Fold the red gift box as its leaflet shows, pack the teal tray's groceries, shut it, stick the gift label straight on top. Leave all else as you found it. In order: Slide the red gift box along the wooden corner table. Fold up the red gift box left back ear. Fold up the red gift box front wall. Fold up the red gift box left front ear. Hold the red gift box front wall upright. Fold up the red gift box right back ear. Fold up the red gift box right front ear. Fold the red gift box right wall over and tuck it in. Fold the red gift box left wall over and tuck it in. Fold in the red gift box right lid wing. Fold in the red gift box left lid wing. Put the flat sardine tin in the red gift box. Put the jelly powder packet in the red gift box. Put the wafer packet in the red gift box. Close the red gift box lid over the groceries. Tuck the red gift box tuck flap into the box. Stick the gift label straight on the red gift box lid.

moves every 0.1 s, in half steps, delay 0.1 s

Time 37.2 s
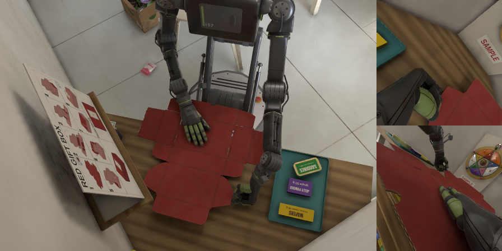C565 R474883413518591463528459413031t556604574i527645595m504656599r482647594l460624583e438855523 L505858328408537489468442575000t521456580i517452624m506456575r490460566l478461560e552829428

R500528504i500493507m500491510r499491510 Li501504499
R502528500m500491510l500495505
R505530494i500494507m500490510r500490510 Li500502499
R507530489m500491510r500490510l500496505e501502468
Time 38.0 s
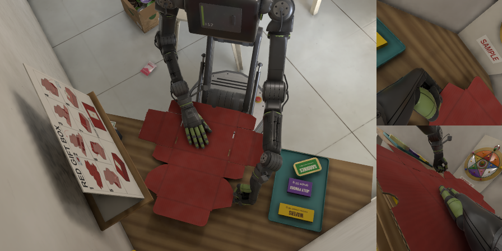C565 R476883409518590461527458414029t556604574i527642598m504653602r482645597l460622586e437855519 L505858329408537489468442575000t521456580i517452624m506456575r490460566l478461560e552829428

R499532506r500491509e498500482 Li500502499
Ri499496504m500492508l500496504e498500484
hold
Ri499497504m500492507l501497504
hold
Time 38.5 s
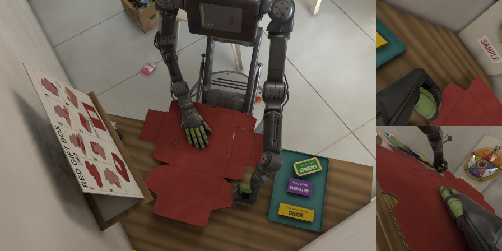C565 R476883409518590461527458414029t556604574i527643598m504653602r482645597l460622586e437854519 L505858328408537489468442575000t521456580i518454624m506456575r490460566l478461560e552829428

Ri500497504l501497503 L494480501496506500500
Ri500495505m500491509l501493507 L486444503490520503500i500499500
Rl501496503 L485422505485526506500
Ri499495505m500491509l501497502 L495420512483522506500i499499500
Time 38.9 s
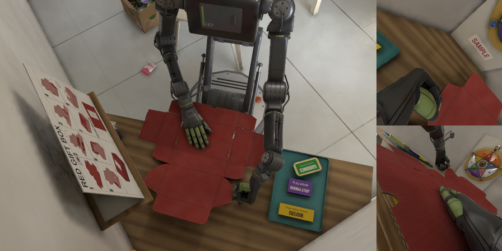C565 R476883408518591461527458414028t556604574i527642599m504652603r482644598l460621587e437855519 L503848330406534498479447582000t521456580i518454624m506456575r490460566l478461560e553827427

Ri499497502r501492508l500498501 L505426529483518506500e535514510
Ri499498502r501492507l500498501 L513430550485514508500e562528525
Ri499498501l500498500 L519436568485514508500e562538537
Ri499498502r500493507 L522446581483518508500
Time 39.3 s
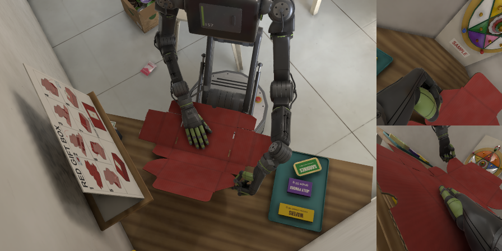C565 R476883408517591461527458413028t556604574i527642598m505653602r482644598l460622586e437855519 L506833340405530505491456590000t521456580i517454624m506456575r490460566l478461560e563833431

Ri499498502m499492509r500492509l500498500 L525458589483520506500
Rl501497501 L524468593484520502500
Ri500498503m500492510r501491509 L526474593484520500500i499499500
Ri500497504l501498502 L526482595484522500500
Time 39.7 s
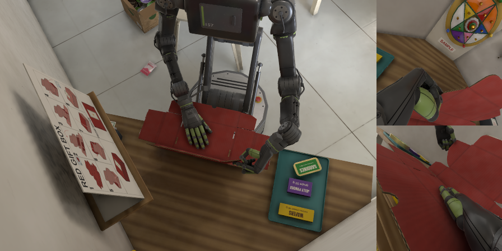C565 R476883409518591462527458413030t556604574i526644596m504655601r482646596l460622584e436855518 L512825360405529514504468595000t521456580i517454624m506456575r490460566l478461560e573841443

Rm500493508 L525490591480524502500
Rm500491509r501490510l500498503 L521496583478528502500i499498501
L519506572476530497500
Rm500490510r501490510l500498503 L514514560476530495500
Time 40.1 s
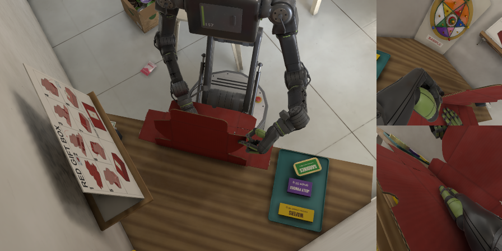C565 R476883409518591462527458413029t556604574i527643597m504654602r482645597l460622584e436855518 L518825379409533527523484596000t521456580i517450625m506456575r490460566l478461560e581845454

Rm500492508r501490510l500498503 L511522551476530495500
Rm500491509r501490510l500497504 L509526547479528494500
Rm500492507r501490510l500497504 L509532547477528492500i500503499
Ri500498502m500492507 L509536551477528492500i500504499
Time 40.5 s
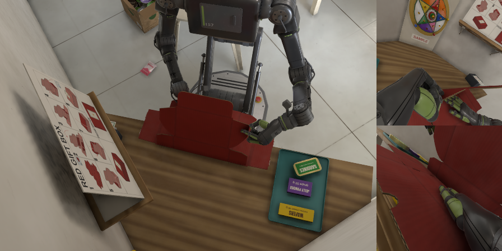C565 R476883409518591462527458413029t556604574i527643598m504653603r482645597l460622586e436855518 L521830391418542538542500591000t521456580i517450625m506456575r490460566l478461560e585846460

Rm500493506 L512548554477526492500i500503499
Rm500493506l500498503 L514562556475526491500e507512547
Rm500494505 L507538529e499508528
Rm500495504l500499502 L494480479506494501500
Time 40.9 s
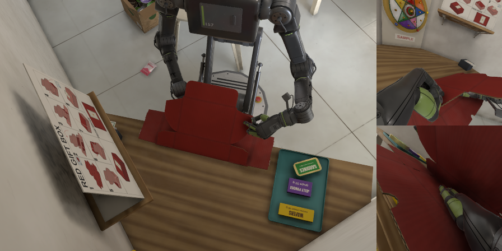C565 R476883409518591462527458413029t556604574i527643597m504653602r482645597l460622586e436854518 L524841402427553543557512582000t521456580i517452625m506456575r490460566l478461560e587848467

Rm500496503 L486444442522480504500
Ri500499501m500497502l500498503 L481442430525474507500
Rm500497502l501495505 L481454432527472507500
Rm500498500 L481466436525472507500
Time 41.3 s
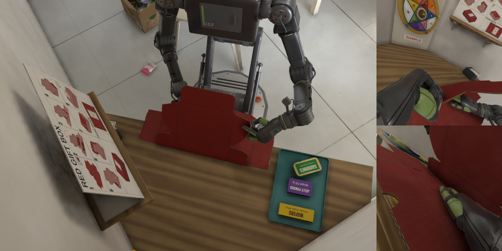C565 R476883409518591462527458413029t556604574i527643597m504654602r482645597l460623586e437854518 L520829389418542538542498591000t521456580i517453624m506456575r490460566l478461560e585845457

Rr501490511l500496503 L483474436523470506500
Rm500500498l500499501 L483480436523470506500i500499500
Rm500498499l500498502 L479484431524470505500
Rm500500498 L476490425524472505500
